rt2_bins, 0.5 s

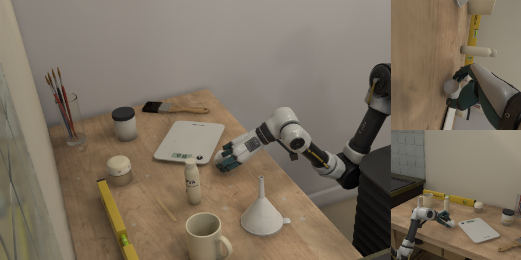R 516 -332 29, 39 -68 -62, 87 50 0, 53, tips 15 13 125, 24 80 126, 6 81 126, -10 40 66, -21 39 59. Camera 1012 818 920, -28 -81 -52, -92 37 -8

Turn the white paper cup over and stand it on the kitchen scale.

0 129 125 132 169 152 131 98 128 128 128 128 128 128 128 128 128 128 128 128 128 128 128
